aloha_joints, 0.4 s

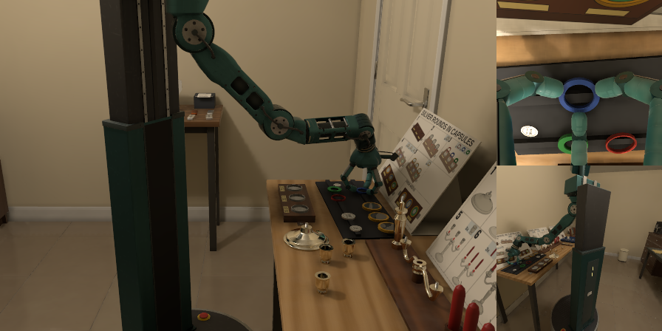R joints -47 36 55 31 -65 127, 411 433 15, 0 0 -100, 7 -100 0, 40, tips 0 -28 137, 24 14 137, -24 14 137. Torso joints 672. Base. Camera 968 -994 602, -55 77 -32, 81 58 0
[-0.824, 0.635, 0.966, 0.543, -1.138, 2.211, 0.27, 0.000, -0.028, 0.137, 0.024, 0.014, 0.137, -0.024, 0.014, 0.137, 0.672, 0.000, 0.000, 0.000]

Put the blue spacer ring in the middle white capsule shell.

[-0.823, 0.614, 1.044, 0.530, -1.187, 2.242, 0.17, 0.000, -0.026, 0.135, 0.021, 0.012, 0.134, -0.020, 0.011, 0.134, 0.672, 0.000, 0.000, 0.000]
